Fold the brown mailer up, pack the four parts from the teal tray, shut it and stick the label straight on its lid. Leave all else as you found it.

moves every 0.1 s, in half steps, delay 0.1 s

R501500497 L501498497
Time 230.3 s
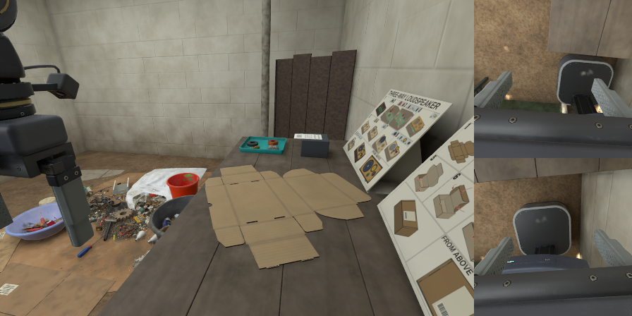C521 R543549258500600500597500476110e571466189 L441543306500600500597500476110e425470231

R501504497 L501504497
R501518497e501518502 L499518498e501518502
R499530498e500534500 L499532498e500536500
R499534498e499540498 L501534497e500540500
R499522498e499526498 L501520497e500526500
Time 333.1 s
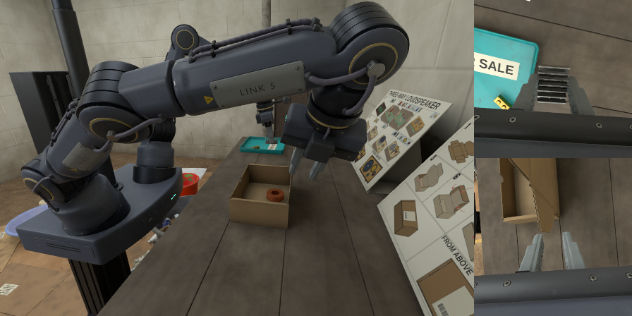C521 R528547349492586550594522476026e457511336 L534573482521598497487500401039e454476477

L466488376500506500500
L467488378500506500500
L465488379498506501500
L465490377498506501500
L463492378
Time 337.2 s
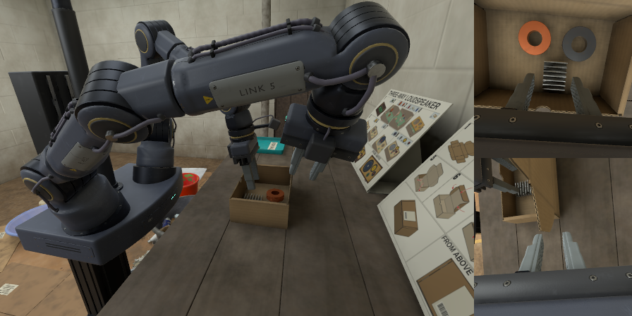C521 R528547349493586550594522476026e457511336 L510572399520598495477500403050e439477442

L515486618500474500500e491480554
L516496629500472500500e497482555
L515498631500472500500e498484553
L512500631500472500500
L510500630500470500500
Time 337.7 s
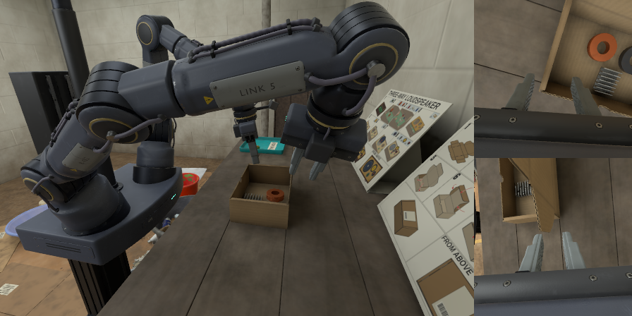C521 R528547349492586550594522476026e457511336 L513569427521598499498500400050e438473454

L509502632502470499500
L508506626502472499500
L507508629500472500500
L503508626500472500500
L502508629502472499500
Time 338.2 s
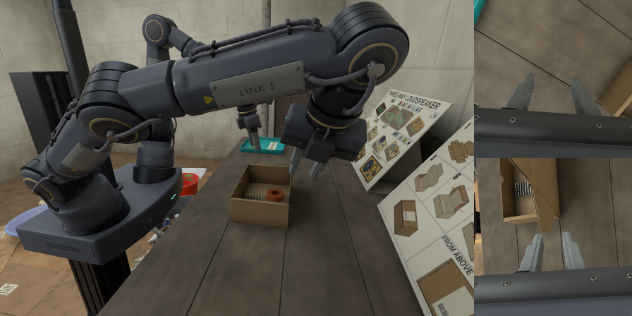C521 R528547349492586550594522476026e457511336 L516571464520598505527499404050e438471470

L503508626503472501500e516504523
L502508629501472502500e522506520
L503512626500472500500
L505524616502474499500
L504532592502480499500
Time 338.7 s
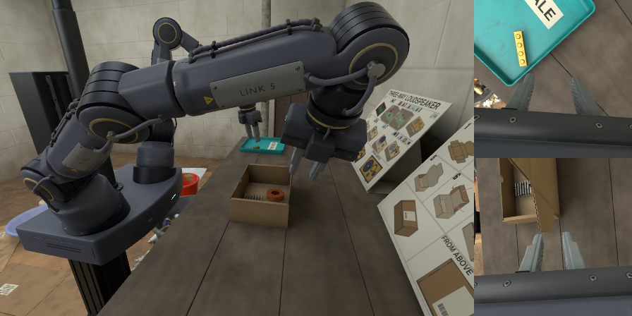C521 R528547349492586550594522476026e457511336 L517573495518598509548500413050e442472476

L504524556502488499500
L501508520
hold
hold
hold
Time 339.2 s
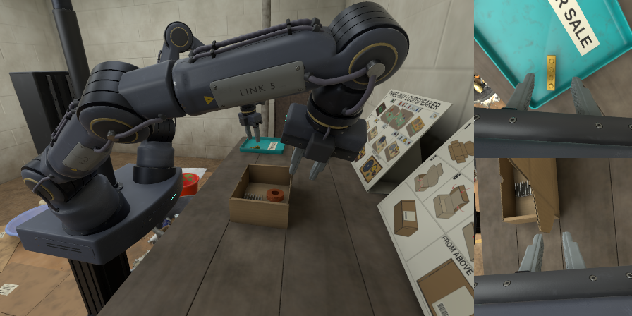C521 R528547349492586550594522476026e457511336 L517578507517598512556500417050e448474478

hold
hold
L496498497
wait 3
L499502503500496500477
L497508504500490500500
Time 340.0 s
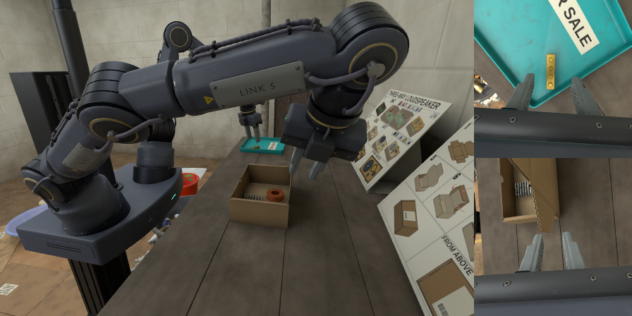C521 R528547349492586550594522476026e457511336 L517578507517598512556500417050e448474478

L500520504500490500500
L501532506500492500500
L504540507
L503542505
L501528502
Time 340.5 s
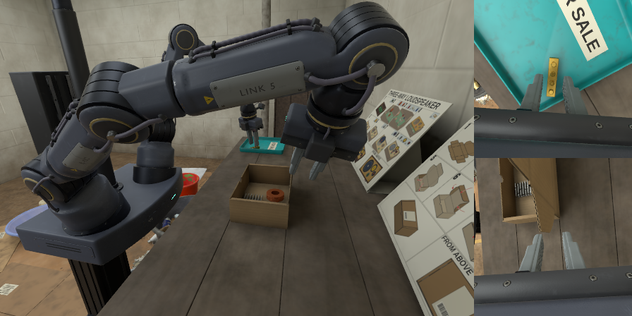C521 R528547349492586550594522476026e457511336 L518586508516598513562501422027e456477476

hold
L497498499499500498500
hold
L498498501500500500481
L500500500
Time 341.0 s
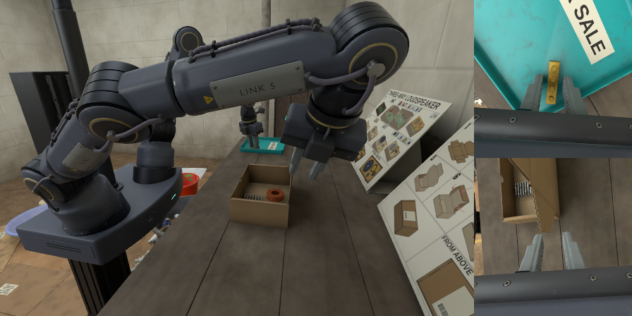C521 R528547349492586550594522476026e457511336 L518588509517598513562500422027e457477476

hold
hold
L498500501
hold
L498494501
L498474501
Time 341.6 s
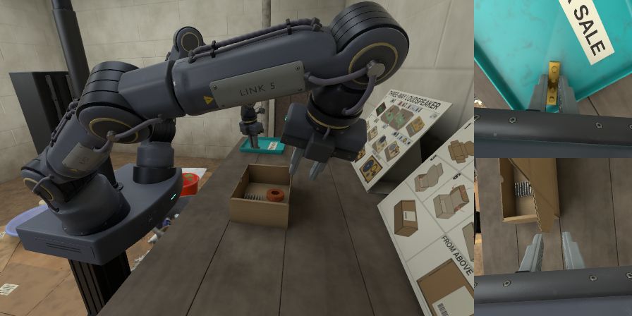C521 R528547349492586550594522476026e457511336 L518589509516598513562500422013e457478476

L498452496
L497436477500506500500
L498434452500514500500
L497450419500522500500
L497472396500530500500e469488478
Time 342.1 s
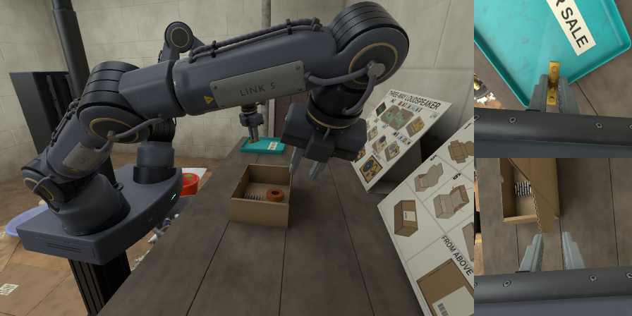C521 R528547349492586550594522476026e457511336 L519577504517598512558500419013e448474476

L497484383500534500500
L497484378500534500500
L496486381498534501500
L496486381498534501500
L495488384500534500500
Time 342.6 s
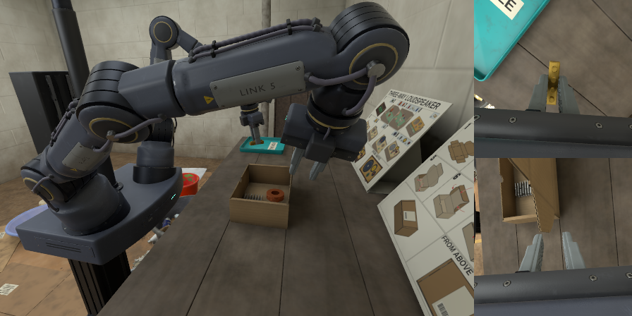C521 R528547349492586550594522476026e457511336 L518571471520598506529500404013e440471469

L496488381499534498500
L495490379499534498500
L495494379498534501500
L497498383498534501500e512512449
L498500385498534501500
